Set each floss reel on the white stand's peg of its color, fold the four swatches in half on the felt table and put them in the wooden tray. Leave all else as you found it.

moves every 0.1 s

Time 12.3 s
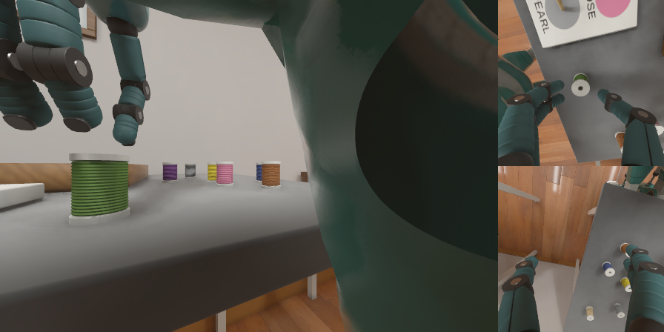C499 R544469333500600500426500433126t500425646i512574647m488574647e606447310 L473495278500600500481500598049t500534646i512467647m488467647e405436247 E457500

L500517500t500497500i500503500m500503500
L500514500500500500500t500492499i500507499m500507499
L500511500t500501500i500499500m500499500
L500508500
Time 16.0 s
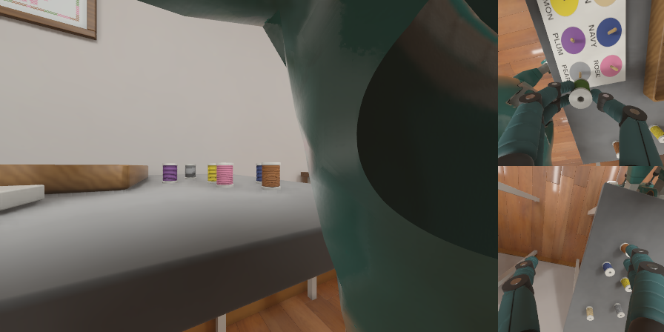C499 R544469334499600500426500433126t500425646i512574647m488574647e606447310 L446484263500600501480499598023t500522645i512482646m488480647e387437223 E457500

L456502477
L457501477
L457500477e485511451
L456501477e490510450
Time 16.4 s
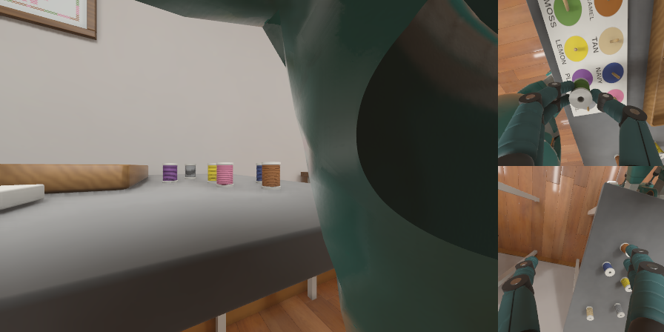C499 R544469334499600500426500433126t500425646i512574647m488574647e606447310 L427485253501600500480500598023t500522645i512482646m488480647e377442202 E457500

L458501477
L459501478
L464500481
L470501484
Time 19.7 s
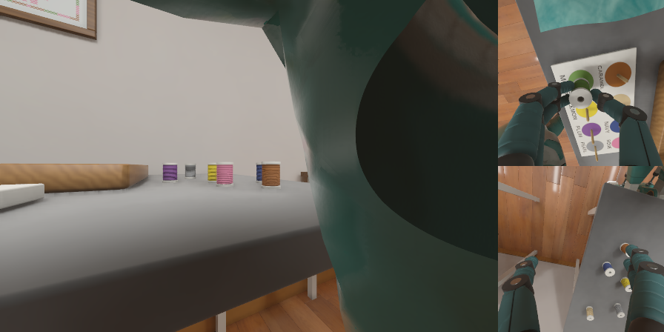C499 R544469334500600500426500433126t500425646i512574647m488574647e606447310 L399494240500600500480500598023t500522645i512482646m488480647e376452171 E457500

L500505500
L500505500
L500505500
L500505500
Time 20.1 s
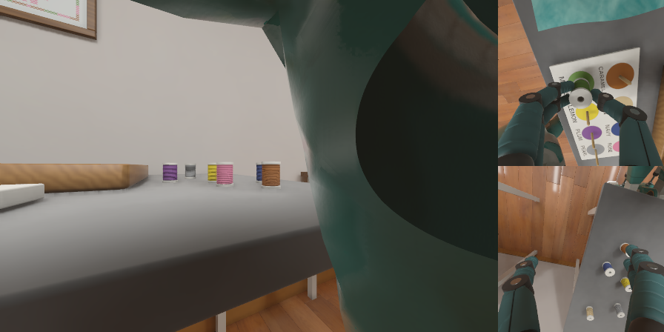C499 R544469334500600500426500433126t500425646i512574647m488574647e606447310 L399496240500600500480500598023t500522645i512482646m488480647e376453171 E457500

L500505500
L500504500
L500503500
L500502500
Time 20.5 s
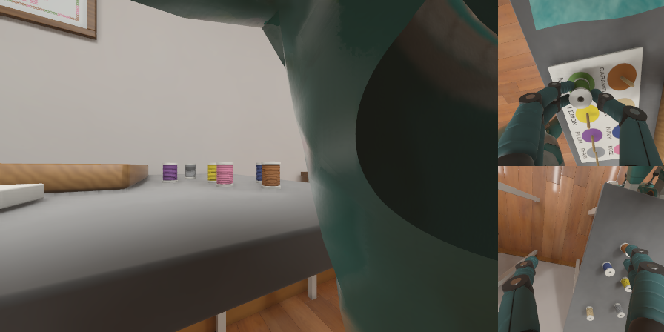C499 R544469334500600500426500433126t500425646i512574647m488574647e606447310 L399498240500600500480500598023t500522645i512482646m488480647e376453171 E457500

L500502500
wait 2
Lt500492497i500505498m500506498
Lt500497499i500502499m500502499
Lt500501500i500499500m500499500
Lt500502500i500498500m500498500
Lt500503500i500497500m500497500
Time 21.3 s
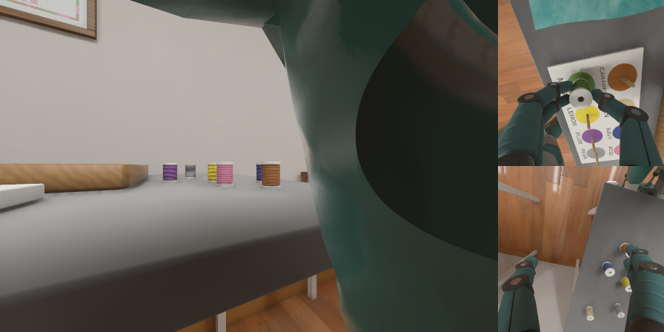C499 R544469334500600500426500433126t500425646i512574647m488574647e606447310 L399498240500600500480500598027t500523645i512481646m488479647e376453171 E457500

Lt500504500i500496500m500496500
Lt500508500i500490500m500492500
Lt500505500
Lt500503500
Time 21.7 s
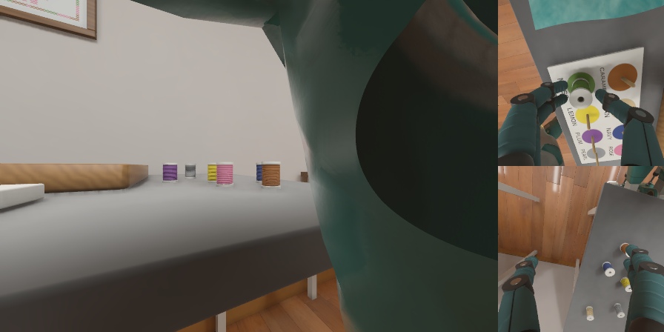C499 R544469334500600500426500433126t500425646i512574647m488574647e606447310 L399498240500600500480500598041t500530645i512473646m488472647e376453171 E457500

hold
hold
hold
L500494500
L500487500e501495502
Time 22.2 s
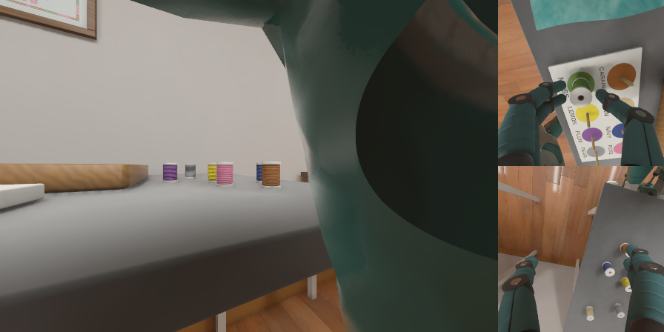C499 R544469334500600500426500433126t500425646i512574647m488574647e606447310 L399497240500600500480500598043t500531645i512470646m488470647e376453171 E457500

L500481500e502491501
L499475500e501493503
L491471499500501500500e501495503
L481472498500502500500
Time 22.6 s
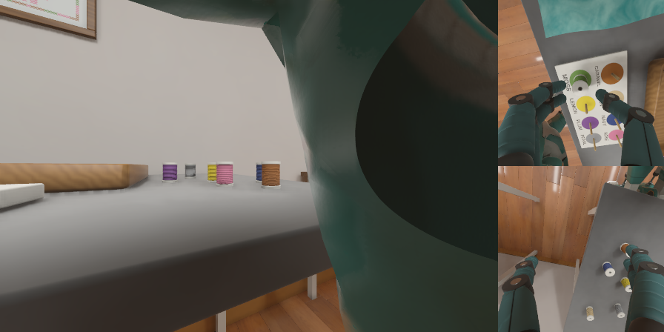C499 R544469334500600500426500433126t500425646i512574647m488574647e606447310 L397487240500600500481500598043t500531645i512470646m488470647e377450172 E457500

L468481497500504500500
L459492496500507500500
L454498495500508501500
L454500496500508501500
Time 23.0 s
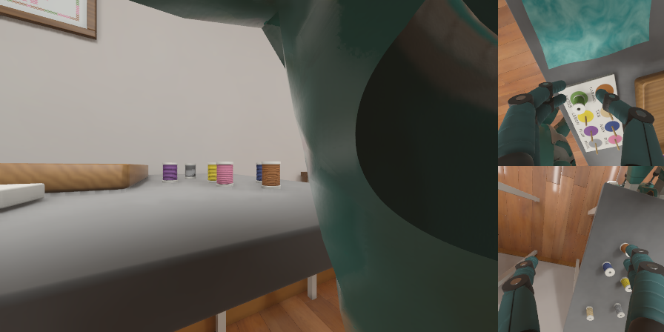C499 R544469334500600500426500433126t500425646i512574647m488574647e606447310 L381482239500600501490499599043t500531645i512470646m488470647e377451169 E457500

L455500496500507501500
L454500496500507501500
L454500496500508501500
L454501496500508501500
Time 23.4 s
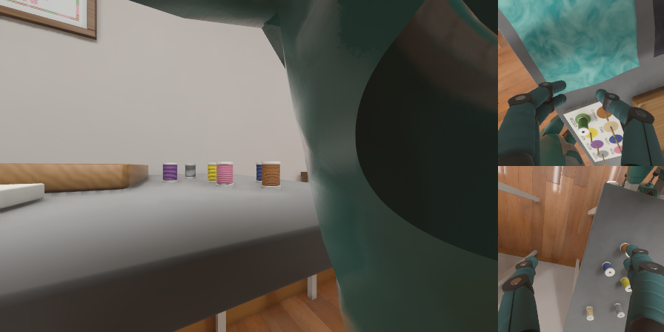C499 R544469333500600500426500433126t500425646i512574647m488574647e606447310 L361482237500600500501500600043t500531645i512470646m488470647e376453170 E457500

L456500497500507501500
L459500497500507501500e497498512
L465500497500506501500
L472500498500505501500
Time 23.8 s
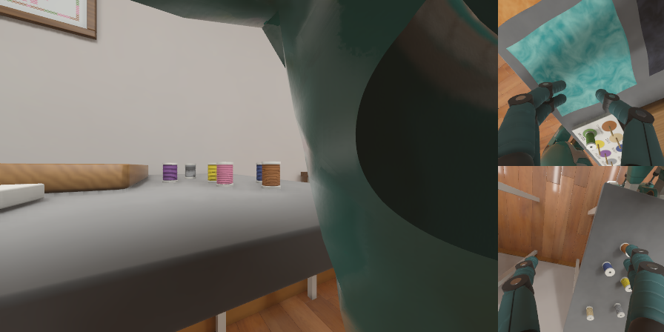C499 R544469334500600500426500433126t500425646i512574647m488574647e606447310 L343482235500600500511500599043t500531645i512470646m488470647e375453175 E457500

L479501499500504501500
L485500499
L492500499500501501500
hold
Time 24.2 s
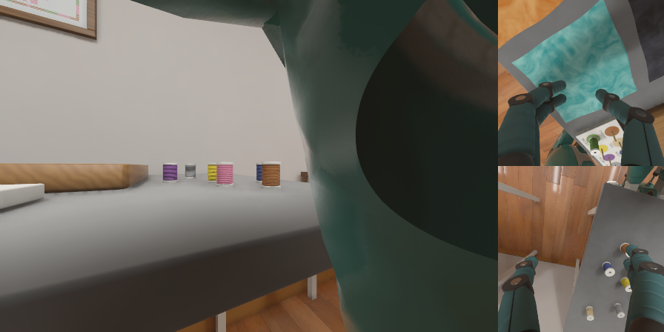C499 R544469333500600500426500433126t500425646i512574647m488574647e606447310 L336482235500600500515500599043t500531645i512470646m488470647e375453178 E457500

hold
hold
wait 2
R500501500500499501500
R499502500
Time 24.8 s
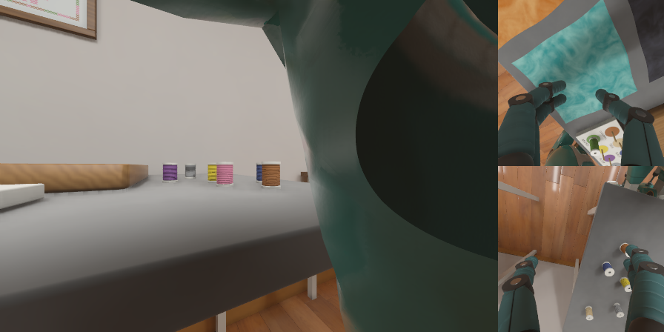C499 R544469334499600500427499432126t500425646i512574647m488574647e606447310 L336482235500600500515500599043t500531645i512470646m488470647e375453178 E457500

R499502501499498501500e500504503
R498503501498497501500e499506505
R497504501498497502500
R497504501499497503500e500507503
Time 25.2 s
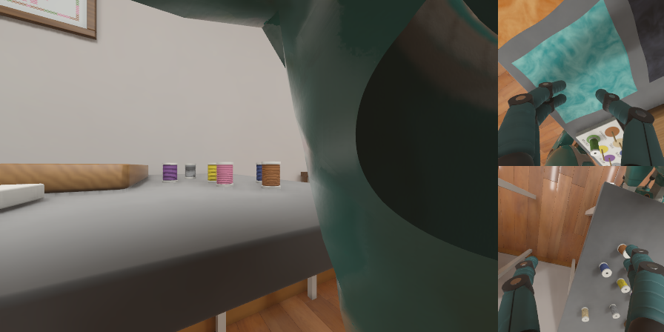C499 R543471334497600498429497429126t500425646i512574647m488574647e606449311 L336482235500600500515500599043t500531645i512470646m488470647e375453177 E457500

R497504501499496503500e500509505
R497505501498495503500e499510506
R496505501498495503500e499509505
R494506501499494503500e498509506
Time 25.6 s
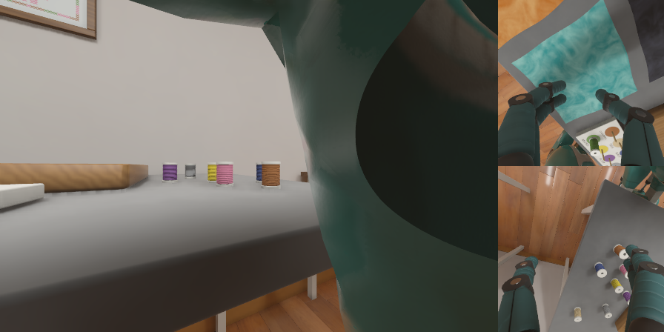C499 R541473334492600495435491424126t500425646i512574647m488574647e606453313 L336482235500600500515500599043t500531645i512470646m488470647e375453178 E457500

R494506501499493503500e498510507
R494506502498492503500e498510507
R493507502498492504500e497510507
R492507501498491504500e496511508
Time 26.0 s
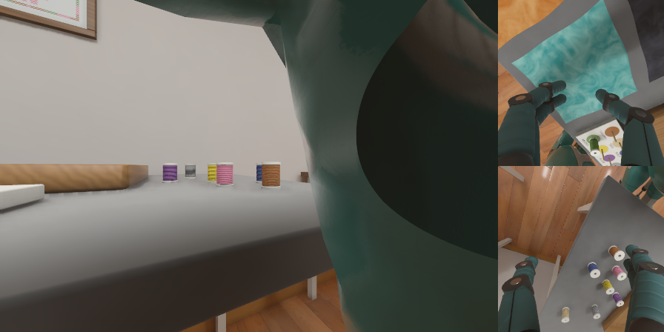C499 R538476335488599492445486417126t500425646i512574647m488574647e605457316 L336482235500600500515500599043t500531645i512470646m488470647e375453177 E457500

R492507501499490504500e496511508
R491507501499489503500e495511509
R491507501499489503500e493510510
R491506501499488503500e494510509
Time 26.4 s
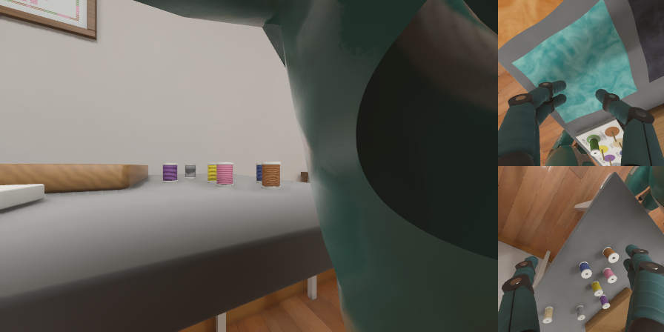C499 R534479335485598488461483410126t500425646i512574647m488574647e603462320 L336482235500600500515500599043t500531645i512470646m488470647e375453177 E457500

R490506501500487504500e493509509
R489506501500487504500e492510510
R488505501501487503500e491507510
R488505501501486503500e491507510
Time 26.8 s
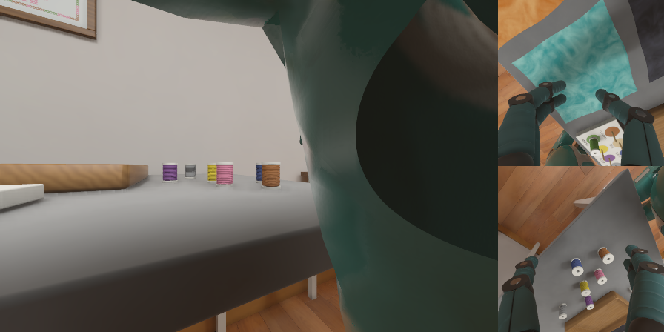C499 R529481336483597485480482404126t500425646i512574647m488574647e599466325 L336482235499600500515500599043t500531645i512470646m488470647e375453177 E457500

R488505500501485503500e490506510
R487504500501485503500e488505511
R487503500502485502500e490505510
R487501500502485502500e489503510
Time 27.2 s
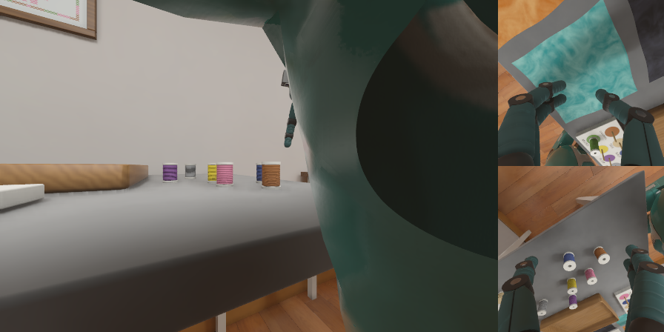C499 R524483336483597483504484401126t500425646i512574647m488574647e595468329 L336482235499600500515500599043t500531645i512470646m488470647e375453177 E457500

R487501500502485502500e490502509
R487501500502485503500e489499508
R488500500503486502500e489499508
R488499501504486502500e489499508
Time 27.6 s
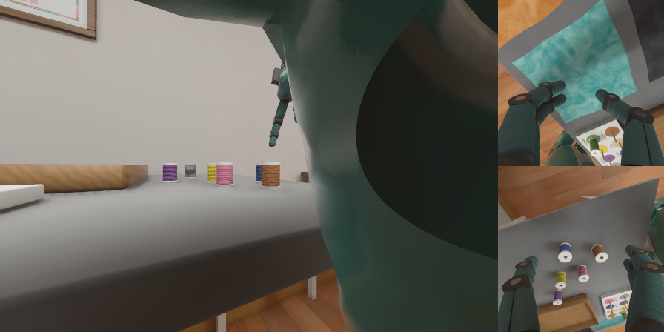C499 R519483336484597483523487404126t500425646i512574647m488574647e590468333 L336482235499600500515500599043t500531645i512470646m488470647e375453177 E457500

R488498501504485502500e489496507
R489497501503486501500e490494506
R490496500503486501500e490495506
R491496501504487501500e491495505
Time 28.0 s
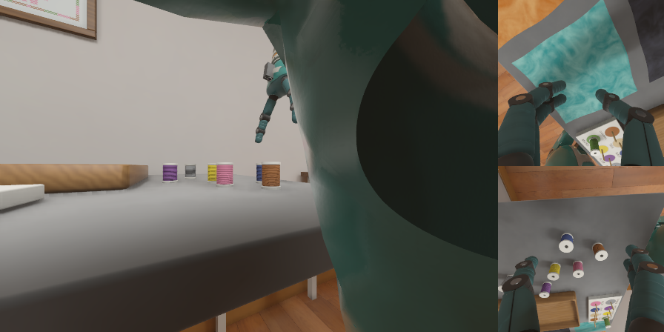C499 R514482336486598485544493410126t500425646i512574647m488574647e585465336 L336482235499600500515500599043t500531645i512470646m488470647e375453178 E457500

R492496501504487501500e492494504
R493495501504488501500e493493503
R494495501504488501500e494492502
R494495502504488501500e495494502
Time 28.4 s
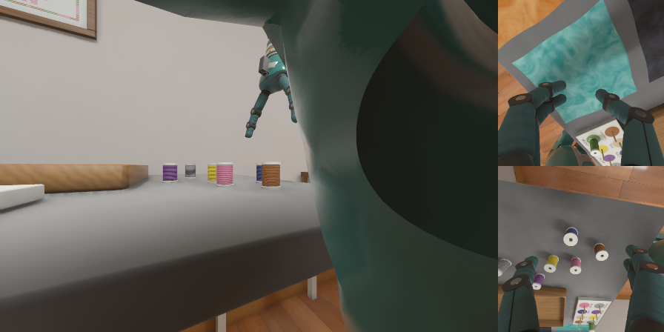C499 R511480337487599489560499420126t500425646i512574647m488574647e582462337 L336482235499600500515500599043t500531645i512470646m488470647e375453178 E457500

R495495502504489501500e495495502
R496494502504489501500e495493501
R497494502504489500500e497492500
R498494502504490500500e497493500
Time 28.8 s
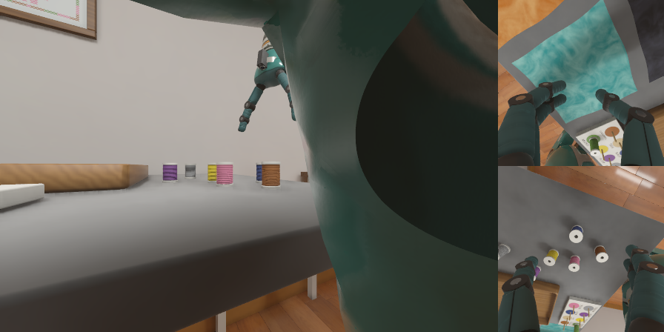C499 R510477338488599493574504433126t500425646i512574647m488574647e580459337 L336482235499600500515500599043t500531645i512470646m488470647e375453178 E457500

R498495502503491501500e498493499
R499495502503491501500e500493498
R499495502503491500500e499494499
R500495502503491500500e499495499
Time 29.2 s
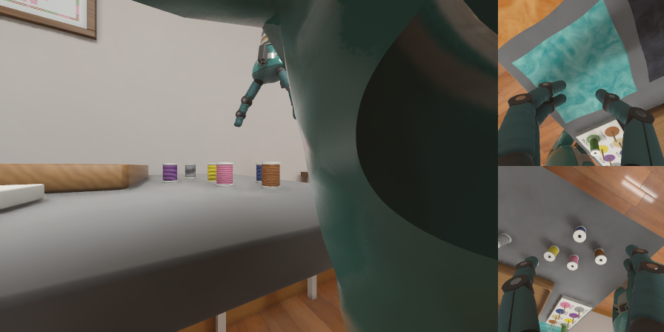C499 R509475339489599496583507444126t500425646i512574647m488574647e579456337 L336482235500600500515500599043t500531645i512470646m488470647e374453178 E457500

R500495502502492500500e499495499
R501496502502493500500e500494498
R501496501502493501500e502495497
R501496501502493501500e502496497
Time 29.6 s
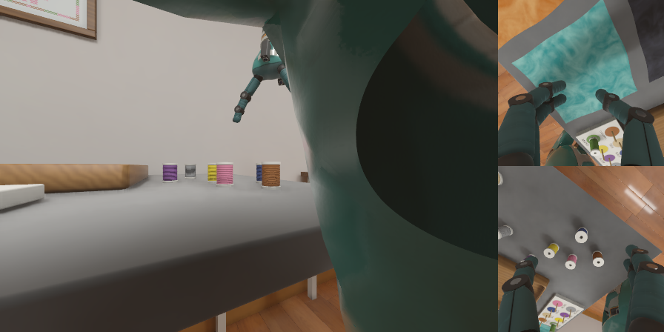C499 R509473339488599498588509454126t500425646i512574647m488574647e580454336 L336482235499600500515500599043t500531645i512470646m488470647e375453178 E457500

R501496502502494500500e501496498
R501497502502495500500
R501497501502495500500
R501498501501496500500
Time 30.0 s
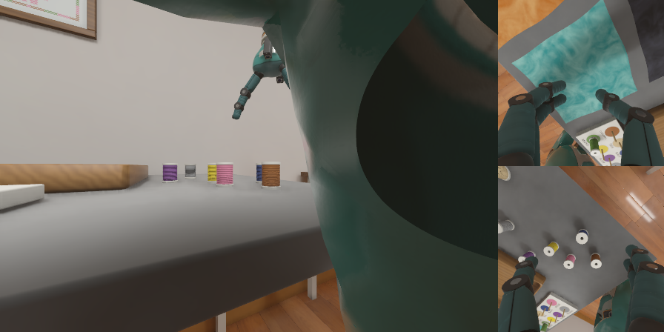C499 R510471340488599500592510461126t500425646i512574647m488574647e580453336 L336482235499600500515500599043t500531645i512470646m488470647e375453178 E457500

R501498501501496500500
R501498501501496500500
R501498501501497501500e502496496
R501498500501498501500e503496497
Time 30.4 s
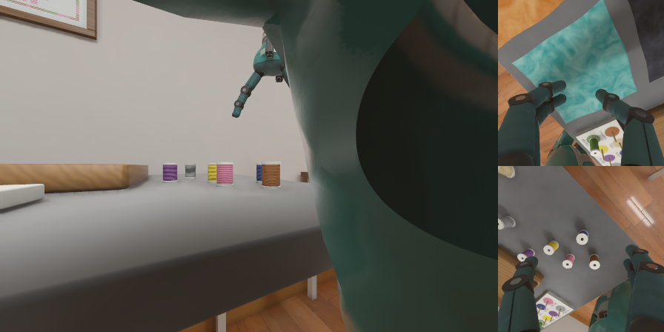C499 R510471341488599500593512466126t500425646i512574647m488574647e580452335 L336482235500600500515500599043t500531645i512470646m488470647e375453177 E457500

Re502498498
R500500500500499500500
R500500501500499500500
hold
hold
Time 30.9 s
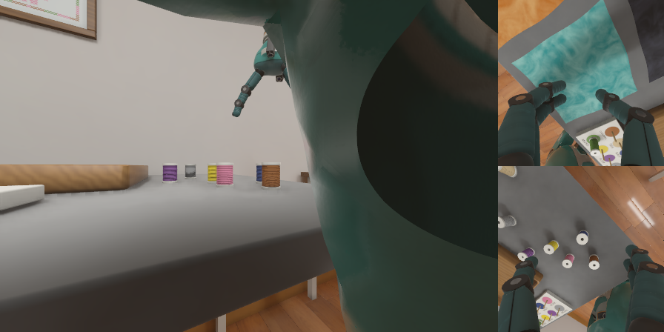C499 R511471341488599500594512468126t500425646i512574647m488574647e581452335 L336482235500600500515500599043t500531645i512470646m488470647e375453177 E457500

R499503500500500499500t500504500i500496500m500496500
R498506500t500512500i500488500m500488500
R496511499500499498500
R495514499500499497500t500510499i500490499m500490499
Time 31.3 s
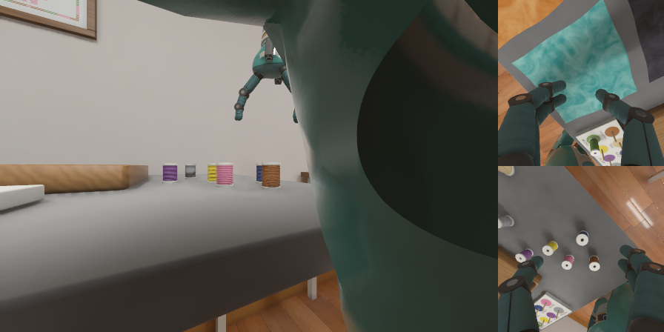C499 R510473340489599500594510468111t500435646i512563647m488563647e580453335 L336482235499600500515500599043t500531645i512470646m488470647e375453177 E457500

R494517499500500497500t500507500i500489500m500489500
R494520499500500496500t500506500i500489500m500489500
R495522499500500496500t500506500i500488500m500488500
R496521500500500497500t500506500i500489500m500489500
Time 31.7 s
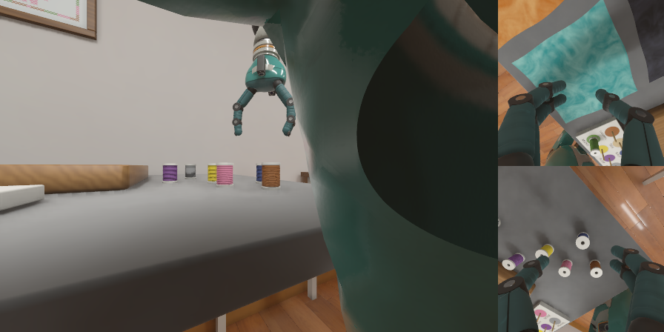C499 R507482340495600500595505468090t500444646i512550647m488550647e578454338 L336482235500600500515500599043t500531645i512470646m488470647e375453177 E457500

R498519500500500497500t500507500i500489500m500489500
R499516500500500497500t500508500i500495500m500495500
R499512500500500498500t500509500i500495500m500495500
R500508500500500499500t500509500
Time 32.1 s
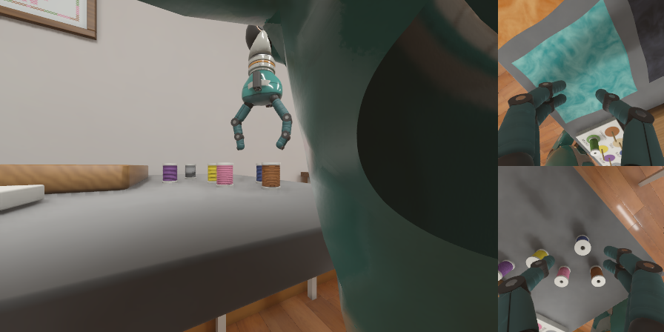C499 R507489340499600500595501468072t500453646i512541647m488541647e577456338 L336482235500600500515500599043t500531645i512470646m488470647e375453177 E457500

R500504500500500499500t500501500i500497500m500497500
Rt500512499i500488499m500488499
R500500500t500502500i500498500m500498500
Rt500514498i500492499m500492499
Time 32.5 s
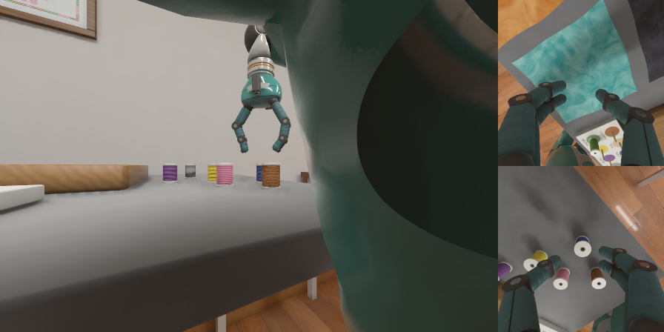C499 R507490340500600500595500468055t500462646i512533646m488533646e577456338 L336482235500600500515500599043t500531645i512470646m488470647e375453177 E457500

Rt500498500i500506500m500506500
hold
hold
hold
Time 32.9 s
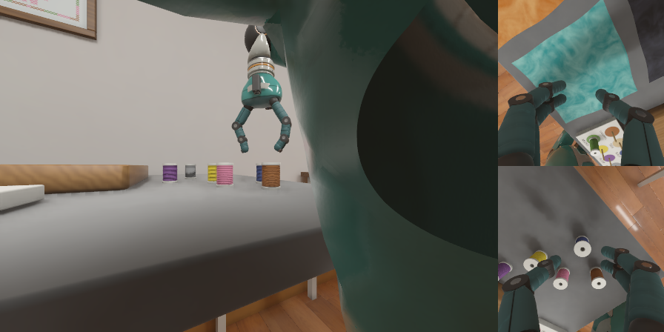C499 R507490340500600500595500468061t500461645i512538646m488538646e577456338 L336482235500600500515500599043t500531645i512470646m488470647e375453177 E457500

R500504500t500505500i500495500m500495500
R501508500t500505500i500495500m500495500
R502513501t500505500i500495500m500495500
R501516501t500505500i500495500m500495500
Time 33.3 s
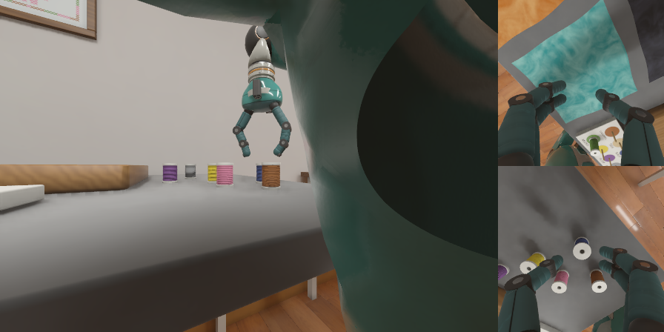C499 R507493340500600500595500468053t500465646i512534646m488534646e578455337 L336482235500600500515500599043t500531645i512470646m488470647e375453177 E457500

R501518501t500503500i500498500m500498500
R501517500t500513497i500490498m500490498
R501514500499500501500t500504499i500497499m500497499
R500510500t500512497i500491498m500491498
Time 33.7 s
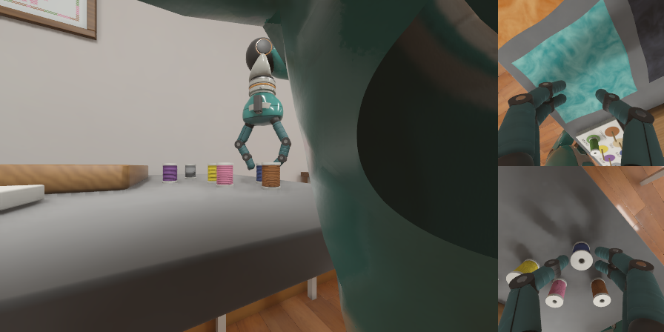C499 R507500341500600500595500468038t500473644i512528646m488528646e581455336 L336482235500600500515500599043t500531645i512470646m488470647e375453177 E457500

Rt500495501i500502501m500502501
R500501500
hold
Rt500497501
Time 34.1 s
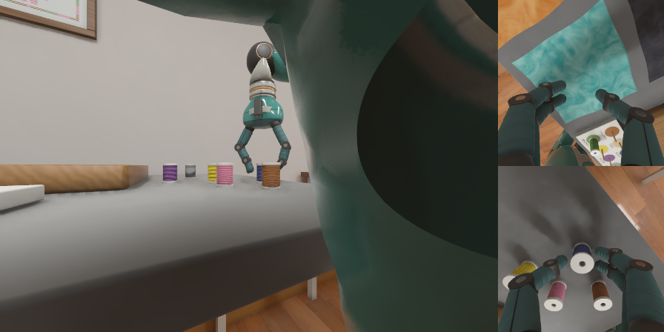C499 R507501341499600500595500468043t500469645i512529646m488529646e581455336 L336482235500600500515500599043t500531645i512470646m488470647e375453177 E457500

Rt500503500i500496500m500496500
Rt500504500
Rt500504500i500496500m500496500
Rt500504500i500496500m500496500
Rt500504500i500496500m500496500
Rt500504500i500496500m500496500
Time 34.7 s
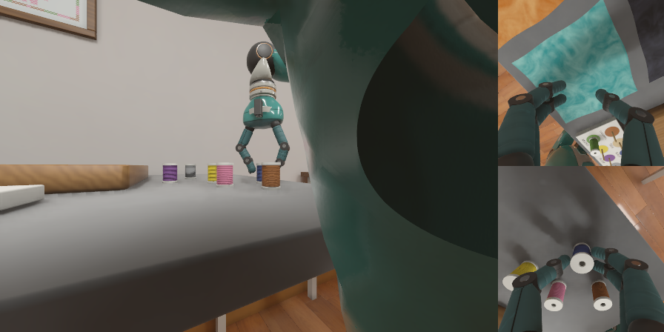C499 R507501341499600500595500468031t500475645i512523646m488523646e581455336 L336482235500600500515500599043t500531645i512470646m488470647e375453177 E457500

Rt500504500i500496500m500496500
Rt500504500i500496500m500496500
Rt500499500i500501500m500496500
Rt500501500i500499500m500499500
Rt500506498i500496499m500497499
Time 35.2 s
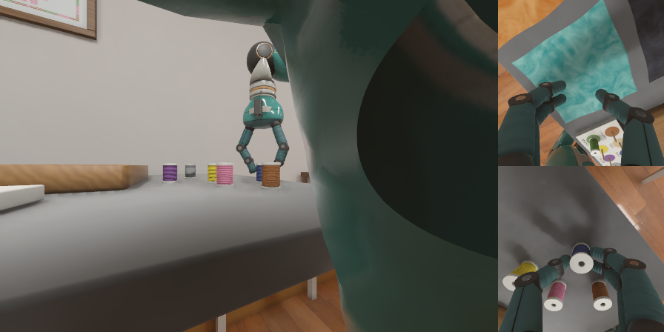C499 R507501341499600500595500468027t500477646i512521647m488520647e581455336 L336482235500600500515500599043t500531645i512470646m488470647e375453177 E457500

Rt500509497i500494498m500496498
Rt500507498i500496499
Ri500495498
Rm500495499
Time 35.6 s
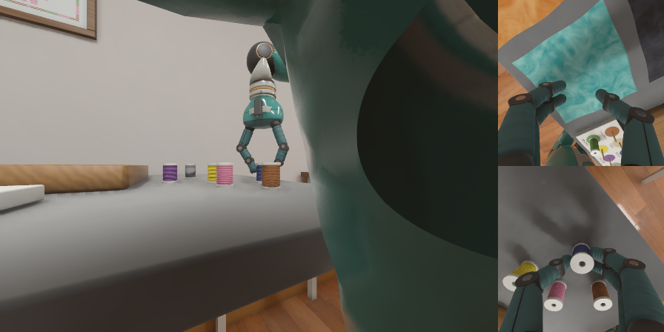C499 R507501341499600500595500468024t500479645i512520646m488520646e581455336 L336482235500600500515500599043t500531645i512470646m488470647e375453177 E457500

Rt500507498i500494499
hold
R500499500t500508498
R500494500i500493498m500494498
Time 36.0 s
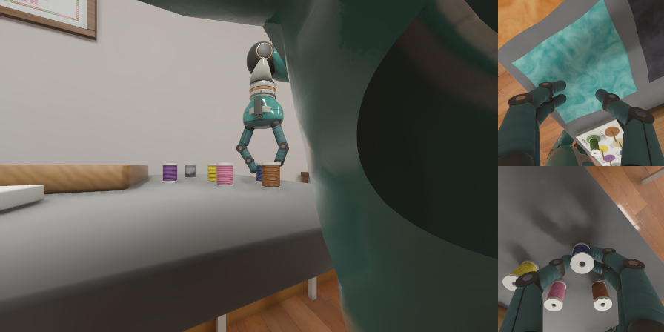C499 R507501341499600500595500468024t500479645i512520647m488520646e581455336 L336482235500600500515500599043t500531645i512470646m488470647e375453177 E457500

R499487500m500493498
R499479500t500508497
R499473500t500509497
R496467497500500499500
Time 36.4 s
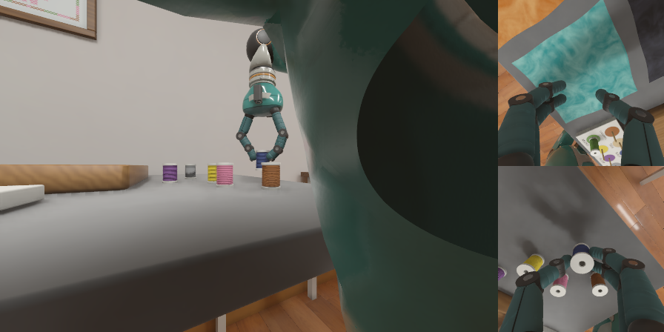C499 R507493341499600500595501468023t500479645i512520647m488519646e579455337 L336482235499600500515500599043t500531645i512470646m488470647e375453177 E457500

R490465492i500492498
R477476482t500510497m500492498e463505520
R466490474e456501519
R461498469i500492497e454495515
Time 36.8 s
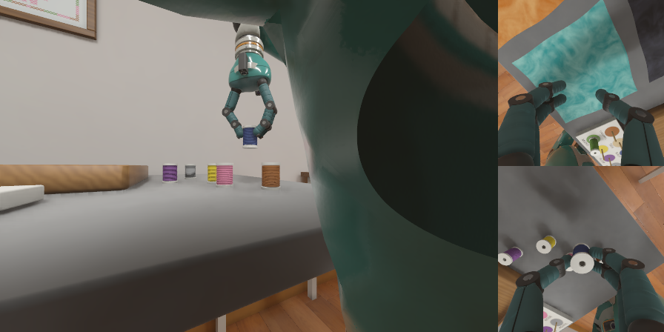C499 R498483333500600499595500468023t500479645i512520647m488519646e564457345 L336482235499600500515500599043t500531645i512470646m488470647e375453177 E457500

R461501468e455488509
R462501468e458482504
R462501469e456485502
R461501469e455485499
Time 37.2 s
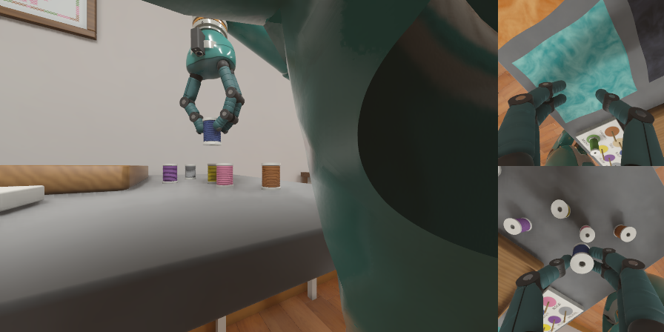C499 R481483320500600500595499468023t500479645i512520646m488519646e544451348 L336482234499600500515500599043t500531645i512470646m488470647e375453177 E457500

R461501469500500500500e453486496
R461500469
R462501469
R462501469500500501500
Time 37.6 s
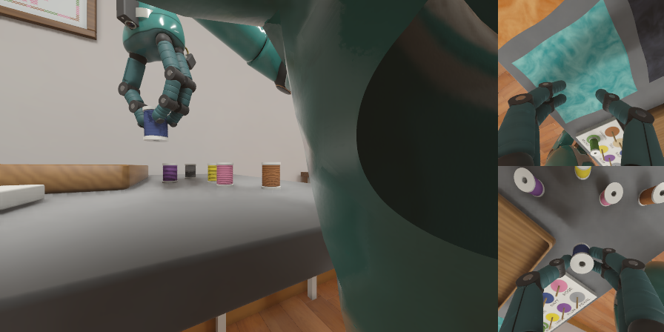C499 R464483306501600500595499468023t500479645i512520646m488519646e523447345 L336482235499600500515500599043t500531645i512470646m488470647e375453178 E457500

R462501469
R462501469
R462501469
R461502470e460493476
